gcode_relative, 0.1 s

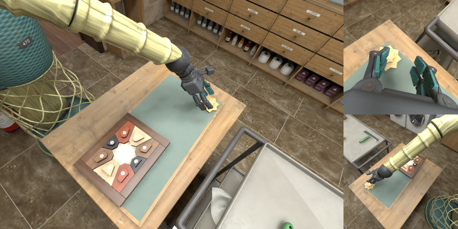R 968 96 100, 62 12 -78, 18 -98 0, 64. Camera 944 -376 676, -13 51 -85, 93 36 7

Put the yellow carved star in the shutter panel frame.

G91 G1 X6.9 Y10.6 Z-6.4 A0.0 B0.0 C1.8 S64.0
